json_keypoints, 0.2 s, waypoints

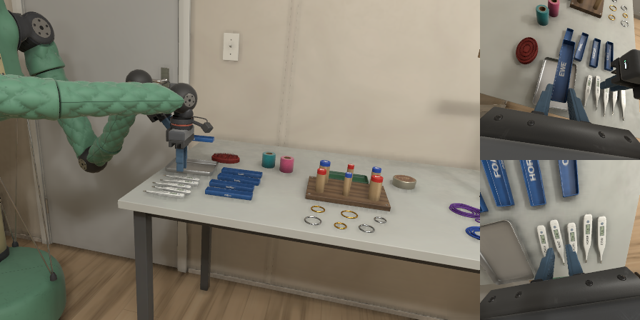R 861 114 841, 0 0 -100, 28 -96 0, 22. L 762 239 905, 62 17 -77, 27 -96 1, 29. Camera 1444 -787 1215, -38 87 -31, 91 41 6
{"right": {"points": [860.8, 114.3, 960.8, 855.0, 134.4, 840.8, 866.8, 93.7, 840.9]}, "left": {"points": [687.8, 218.9, 996.9, 769.0, 215.7, 905.2, 755.6, 262.8, 904.8]}}

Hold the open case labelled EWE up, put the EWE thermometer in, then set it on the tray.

{"right": {"points": [859.7, 121.1, 951.9, 854.1, 141.7, 831.9, 865.9, 101.0, 831.8]}, "left": {"points": [687.0, 220.1, 995.9, 767.0, 220.1, 904.0, 755.2, 261.5, 903.7]}}
